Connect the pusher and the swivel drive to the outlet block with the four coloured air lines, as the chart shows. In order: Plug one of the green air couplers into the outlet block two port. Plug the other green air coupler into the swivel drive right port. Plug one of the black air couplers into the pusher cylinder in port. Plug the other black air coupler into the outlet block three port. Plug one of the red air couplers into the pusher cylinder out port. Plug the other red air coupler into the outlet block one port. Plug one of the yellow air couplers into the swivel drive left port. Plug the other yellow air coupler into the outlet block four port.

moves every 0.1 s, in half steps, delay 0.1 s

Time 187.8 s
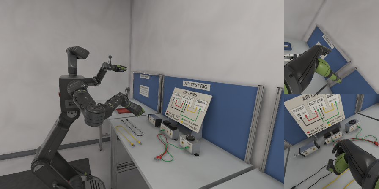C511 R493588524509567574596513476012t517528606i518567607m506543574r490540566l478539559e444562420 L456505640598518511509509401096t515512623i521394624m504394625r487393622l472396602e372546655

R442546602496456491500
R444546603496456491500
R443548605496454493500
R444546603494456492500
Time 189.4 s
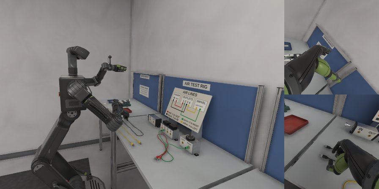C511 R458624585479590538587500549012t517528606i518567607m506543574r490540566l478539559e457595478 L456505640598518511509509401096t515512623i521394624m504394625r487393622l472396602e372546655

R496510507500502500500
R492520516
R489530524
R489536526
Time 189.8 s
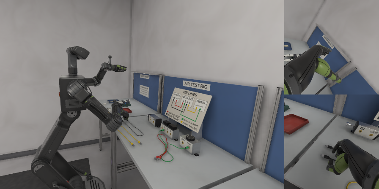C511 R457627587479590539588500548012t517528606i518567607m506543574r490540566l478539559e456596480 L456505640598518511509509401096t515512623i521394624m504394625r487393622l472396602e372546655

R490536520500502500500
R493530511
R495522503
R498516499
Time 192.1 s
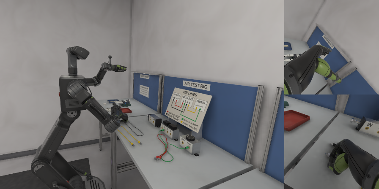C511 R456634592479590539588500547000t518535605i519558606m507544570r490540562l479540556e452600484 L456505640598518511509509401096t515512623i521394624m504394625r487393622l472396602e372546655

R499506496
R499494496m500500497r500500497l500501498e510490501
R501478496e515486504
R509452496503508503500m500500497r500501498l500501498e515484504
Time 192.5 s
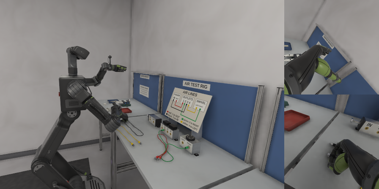C511 R456633592479590539588500547000t518535605i518558607m507544566r491540559l479541554e453599484 L456505640598518511509509401096t515512623i521394624m504394625r487393622l472396602e372546655

R519436493506518508500t501504498i501495498m500500497l500501498
R536442489511532513500t501503499i501496499m500501498r499501499
R548460484514542516500r499501499
R553474481516548519500t500504499i501495498
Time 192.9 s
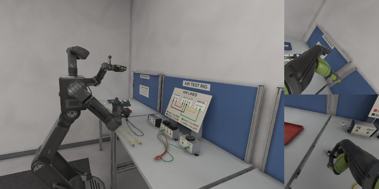C511 R461621591480586547595505531001t518535606i519558608m507544563r490541557l478542552e454597484 L456505640598518511509509401096t515512623i521394624m504394625r487393622l472396602e372546655

R555478479516550519500i500496498r500502499
R555482481516550519500e492506506
R557484482516550519500e495504511
R556488484515550521500e493506517
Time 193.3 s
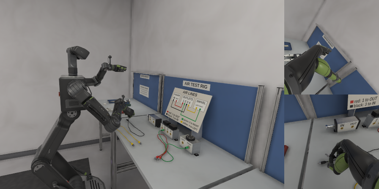C511 R474616588489577563598517496002t518534606i518558608m507544563r490543556l478542551e452600484 L456505640598518511509509401096t515512623i521394624m504394625r487393622l472396602e372546655

R554492483513550522500
R554496483511550522500
R554502483508548523500
R556512486504548524500
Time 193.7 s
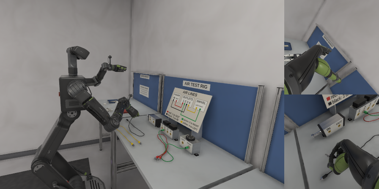C511 R486614585502570572586535464002t518534606i518558608m507544563r490543556l478542551e450601488 L456505640598518511509509401096t515512623i521394624m504394625r487393622l472396602e372546655

R557518488502550525500
R557528488499548527500e508482550
R554536490499546529500t501505497i501495497e510476548
R551536489499544529500t501504498i501496498
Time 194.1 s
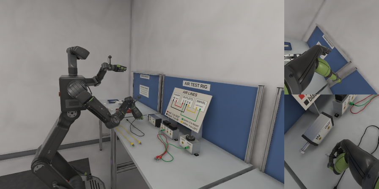C511 R499619583513571569560550437002t518534606i518558608m507544563r490543556l478542551e450600497 L456505640598518511509509401096t515512623i521394624m504394625r487393622l472396602e372546655

R544532491498538524500t501505497i501495497
R531522492497526518500t501506498i501494497
R518514494499516510500t501507497i501493496
R507506496499508504500t501506498i501494497m500501499
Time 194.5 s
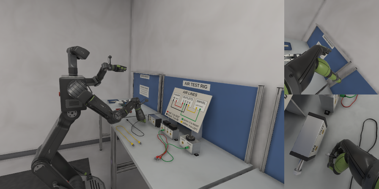C511 R508625582517574565534557425001t518535606i518558607m507544563r490543556l478542551e451595506 L456505640598518511509509401096t515512623i521394624m504394625r487393622l472396602e372546655

R501502496t501504498i501496498
hold
hold
R510500501
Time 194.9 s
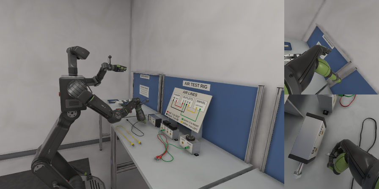C511 R508625582518575564532557424002t519534606i519558608m507545562r490543556l478542551e451594507 L456505640598518511509509401096t515512623i521394624m504394625r487393622l472396602e372546655

R520500503501502498500
R528500505
R529500508
R525498507
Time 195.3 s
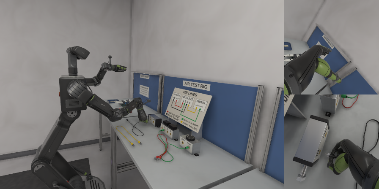C511 R513625583519575564532557424002t519534606i519558608m507545562r490543556l478542551e452592509 L456505640598518511509509401096t515512623i521394624m504394625r487393622l472396602e372546655

R521500506
R515500504
R512498503502500499500
hold
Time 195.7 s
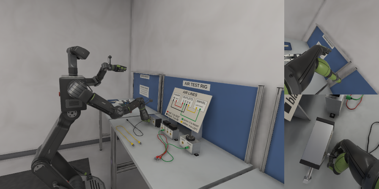C511 R517625585518575564532557424002t518534606i519558608m507545562r490543556l478542551e454588513 L456505640598518511509509401096t515512623i521394624m504394625r487393622l472396602e372546655

Rm500500501
Rt501505498i501494497
Rt501506497i501493496
Rt501509496i501491495
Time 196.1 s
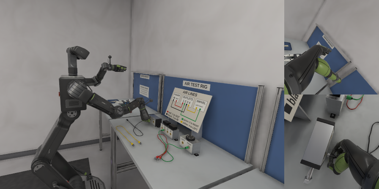C511 R518625585519574564532558425002t518535606i519558607m507545563r490543556l478542551e454587513 L456505640598518511509509401096t515512623i521394624m504394625r487393622l472396602e372546655

R504500499t502515493i503486492
R506500500t503518490i504484489
R510498503
R511498505t503518490i504483489
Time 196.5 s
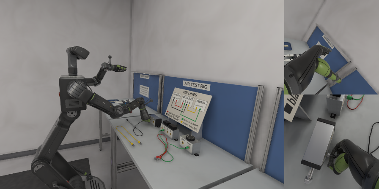C511 R518625585519574564532557425001t518536605i518557607m507545563r490543556l478542551e454587513 L456505640598518511509509401096t515512623i521394624m504394625r487393622l472396602e372546655

R515498506 L501502498
R517496505e514476508
R515494504e516476502
R514492504e514480502
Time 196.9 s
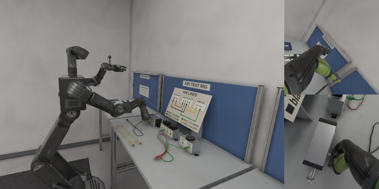C511 R519625586519574564532557424000t516536605i518558607m507545563r490543556l478542551e455585515 L456505640598518511509509401096t515512623i521394624m504394625r487393622l472396602e372546655

R508496502
R508500502
R510500501501500498500
R509500498
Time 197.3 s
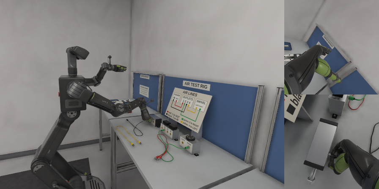C511 R520625587519574564532557424000t516536605i518558607m507545563r490543556l478542551e456584514 L456505640598518511509509401096t515512623i521394624m504394625r487393622l472396602e372547655

R505500497
R499500498
R497500497t505517491i504482488m500500499
R497500495
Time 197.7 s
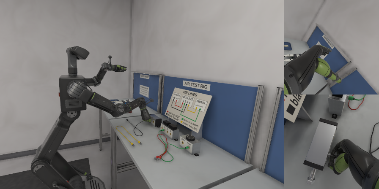C511 R520625586519574564532557424000t517536605i518558607m507545563r490543556l478542551e456584514 L456506640598518511509509401096t515512623i521394624m504394625r487393622l472396602e372547655

R497500495
hold
Rt504516491i504484489
Rt503511495i503488493r500501499l500500499
Rt503507497i502491495
hold
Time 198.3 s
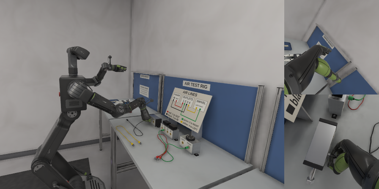C511 R519625586519574564532557424001t518536606i518557608m507545562r490543556l478542551e456585513 L456505640598518511509509401096t515512623i521394624m504394625r487393622l472396602e372546655

hold
R499500496
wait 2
Rt501504498i501495497
Rt499500500i500499500
Rt500498500i500502500
Rt500496500i499504500
Rt500494500i499509499m500499503r500499502l500499501
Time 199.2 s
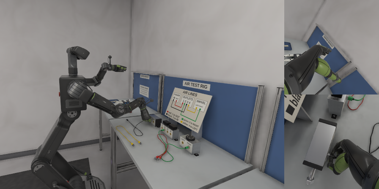C511 R519625586519574564532557424003t518534607i519558608m507545562r490544555l478542550e456585513 L456505640598518511509509401096t515512623i521394624m504394625r487393622l472396602e372546655

Rt499492501m500498507r500497504l501498505
Rt499497500i499505500m500498508r500498504l500499504
Ri499501500m500499507r500498507l501498504
R497494495m500500505l501499504
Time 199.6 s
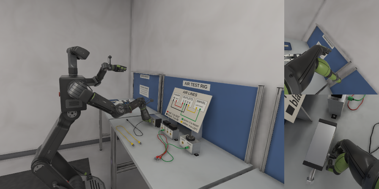C511 R519625586519574564532557424014t518526607i518567607m507543568r490541559l478540554e456585513 L456505640598518510509509401096t515512623i521394624m504394625r487393622l472396602e372546655

R495482488l501499504
R487468480501496498500m500500502r500500502l500500503
R476452475502486492500r500500502l500500502
R462452478502474486500
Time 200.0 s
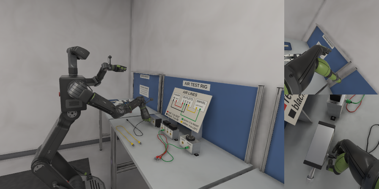C511 R518621584519574564533557425012t518528606i517567608m507543573r490540564l479539558e457586510 L456506640598518511509509401096t515512623i521394624m504394625r487393622l472396602e372546655

R452466487504462478500
R445480498503454474500e496528437
R444484502503450472500
R446484502503450472500
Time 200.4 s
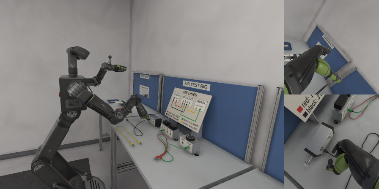C511 R509613581513570570559551438012t518528606i517567608m507543574r490540566l479539559e456593497 L456505640598518510509509401096t515512623i521394624m504394625r487393622l472396602e372546655

R444488502503450474500
R445492504501452473500
R447496506499450473500e502502453
R448502509496450474500e505496458
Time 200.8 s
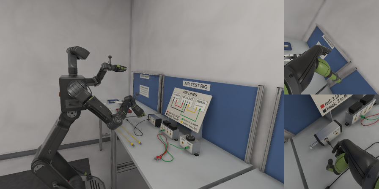C511 R496609582501568573586537465012t518528606i517567608m507543574r490540566l479539559e455597486 L456505640598518510509509401096t515512623i521394624m504394625r487393622l472396602e372546655

R449508511494450476500e506492469
R449516513492450477500
R452524516487452478500
R453532521483452479500
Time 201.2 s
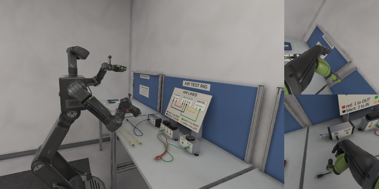C511 R485611585488573568598518499012t518528606i517567608m507543574r490540566l479539559e456596478 L456505640598518511509509401096t515512623i521394624m504394625r487393622l472396602e372546655

R455538523478454480500
R458538524478456480500
R461536523480460480500
R469530517485468486500e513484520
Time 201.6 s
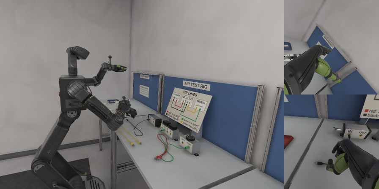C511 R475619589479584550595505531012t518528606i517567608m507543574r490540566l479539559e458594481 L456506640598518511509509401096t515512623i521394624m504394625r487393622l472396602e372546655

R477522510490478491500
R488512505495488495500
hold
R499500498
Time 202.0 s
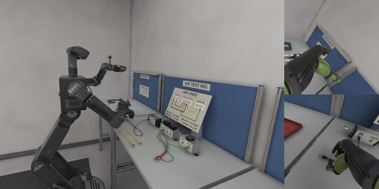C511 R470624592479590539588500547012t518528606i517567608m507543574r490540566l479539559e459592484 L456506640598518511509509401096t515512623i521394624m504394625r487393622l472396602e372546655

hold
hold
R495508505
R490518514500502500500
R486528523
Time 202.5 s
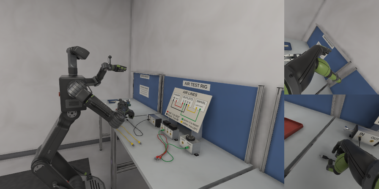C511 R469625593479590539588500547012t518528606i517567608m507543574r490540566l479539559e459592484 L456505640598518511509509401096t515512623i521394624m504394625r487393622l472396602e372546655

R485534527498502499500
R488534522
R493530511
R498522501
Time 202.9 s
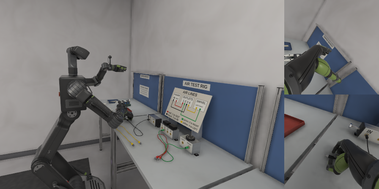C511 R467632598479590538589501546012t518528606i517567608m507543574r490540566l479539559e456595490 L456506640598518511509509401096t515512623i521394624m504394625r487393622l472396602e372546655

R499516498
hold
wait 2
Rt500505500i501496501
hold
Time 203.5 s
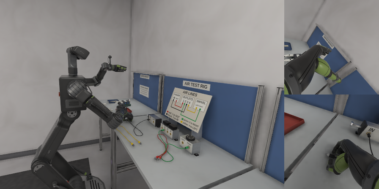C511 R467634599480590538589500546012t518528606i517566607m507543574r490540566l479539559e455596490 L456505640598518511509509401096t515512623i521394624m504394625r487393622l472396602e372546655

Ri501496500
Ri500495500
Ri500495500
Rt499497500
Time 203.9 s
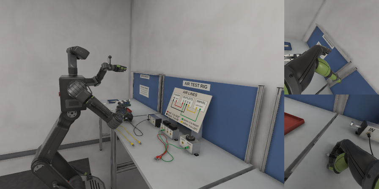C511 R467634599480590538589500546005t518533606i518562607m507543574r490540566l479539559e455596490 L456505640598518511509509401096t515512623i521394624m504394625r487393622l472396602e372546655

Rt499496500i500496500
Rt500501499i500499499
Rt501506498i501496498m500500498r500500498l500501498
Rt501511496i501493496m500500497r500500497l501500497
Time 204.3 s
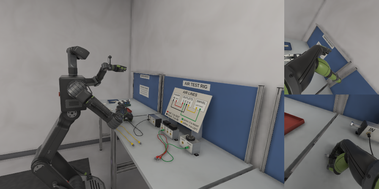C511 R467634599480590538589500546005t517531606i518557607m507543574r490540566l479539559e455596490 L456506640598518511509509401096t515512623i521394624m504394625r487393622l472396602e372546655

Ri502492496m500500497
Rt500506498i501494498m500500497r500500497l501501497
Rt500503499i500497499m500500497r500500497l501500498
Rm500500497l500500498
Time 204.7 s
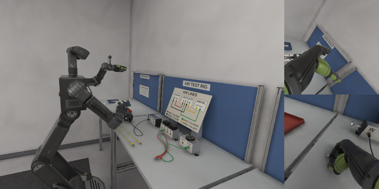C511 R467634599480590538589500546001t518534605i519557607m507543570r490540563l479539556e455596490 L456505640598518511509509401096t515512623i521394624m504394625r487393622l472396602e372546655

Rt501504499i501495498m500500497r500500497l500500498
R499494498t500505498i501494497m500500497l500500498
R499480498t501506497i502493496m500500497r500501497l500501498
R505458491502504501500i501494497m500500497l500501498e516482496
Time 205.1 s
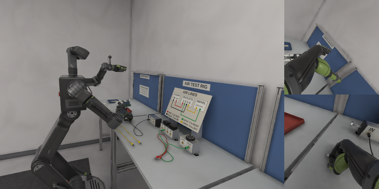C511 R467634598479590538589501546001t518534606i519557607m507543567r491540559l479540553e455596490 L456505640598518511509509401096t515512623i521394624m504394625r487393622l472396602e372546655

R514440477503510503500t500503498i500496498m500501498e521478483
R534438451508522508500t500502499i500496498r499501499l500501499e517484459
R553458417512536516500t500503499m500501499l500501499e506496429
R567474396516546519500t500504498i501494497m500501499r499501499e498502413
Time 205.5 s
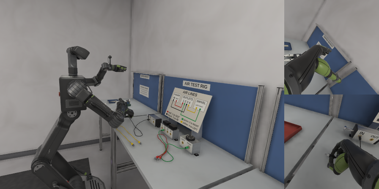C511 R470622594480588543592502539001t518534606i518557607m507544564r490541557l479541552e458593486 L456506640598518510509509401096t515512623i521394624m504394625r487393622l472396602e372546655

R572478391518548519500t500505498r500501499e493500411
R572480393518548519500t501506497i502493496e489496416
R570480392518550519500t501507497i502492496r500501499e486490420
R569482394516550519500t501508496i502491495
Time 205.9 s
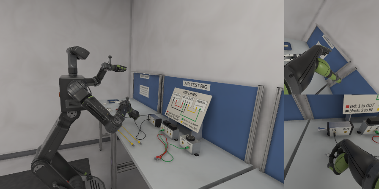C511 R486617572486579559599513506002t517534606i519557607m507545563r490542556l478542551e456593466 L456505640598518510509509401096t515512623i521394624m504394625r487393622l472396602e372546655

R571486397515548521500t500505498i500494497
R572494401513546522500t500503499i499496498
R572498407509546521500
R570504417507544520500e502482476
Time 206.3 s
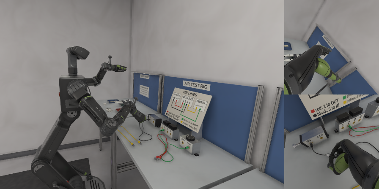C511 R502613550498571571592530473002t517534606i519557607m507545563r490543556l478542551e453591452 L456505640598518511509509401096t515512623i521394624m504394625r487393622l472396602e372546655

R568510423505542522500i501496498
R568514429503540521500
R567522435498538522500
R563526440498536522500
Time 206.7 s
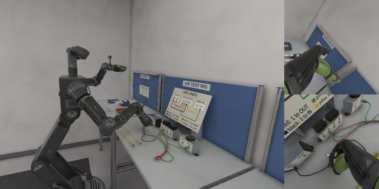C511 R518615534509569572573545448002t517534606i519557607m507545563r490543556l478542551e454588449 L456505640598518511509509401096t515512623i521394624m504394625r487393622l472396602e372546655

R562526444496534522500
R562528446496534522500
R563528450496534522500t501504498
R553526456497528518500t501505497i501495497
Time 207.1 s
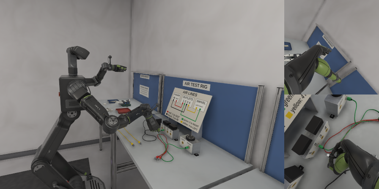C511 R532621522515572568549554432002t517534606i519557608m507545563r490543556l478542551e457587454 L456505640598518511509509401096t515512623i521394624m504394625r487393622l472396602e372546655

R535518468496520514500t501506497i501494497
R518510480498512508500t500507497i501493496
R506504491t500505498i501494497
Rt500503499i500496498
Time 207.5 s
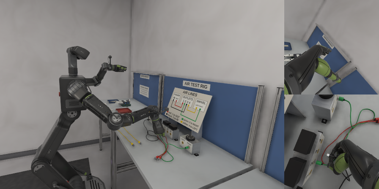C511 R542625515517575564531558424002t518534606i519557607m507545563r490543556l478542551e461585460 L456505640598518511509509401096t515512623i521394624m504394625r487393622l472396602e372546655

Ri501496498
hold
hold
hold
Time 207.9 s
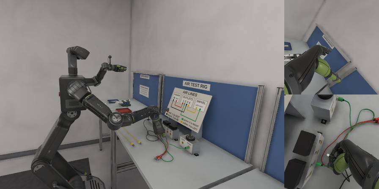C511 R542625515517575564531557424002t518534606i519557607m507545563r490543556l478542551e461585460 L456505640598518511509509401096t515512623i521394624m504394625r487393622l472396602e372546655

R499500502
hold
R498500501
hold
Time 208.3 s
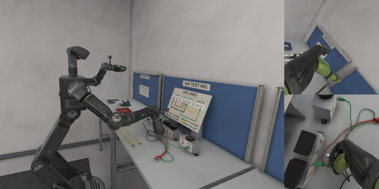C511 R542625515517575564531557424002t518534606i519557607m507545563r490543556l478542551e461585461 L456505640598518511509509401096t515512623i521394624m504394625r487393622l472396602e372546655

hold
R498502499
R500502500
R506504502501496498500
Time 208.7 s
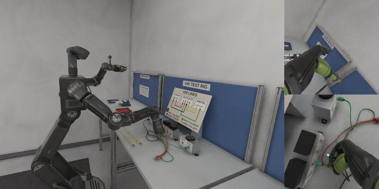C511 R542625515517575564531557424002t518534606i519557607m507545563r490543556l478542551e461585461 L456505640598518511509509401096t515512623i521394624m504394625r487393622l472396602e372546655

R513504506
R520504510501496498500
R522502510501496498500
R517502507t500505498
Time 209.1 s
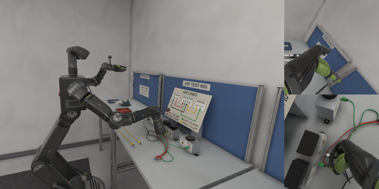C511 R545626517516575564533557425002t518534606i519557607m507545563r490543556l478542551e463584464 L456505640598518511509509401096t515512623i521394624m504394625r487393622l472396602e372546655

R513500506
R509500505
R507498504
Ri501495498
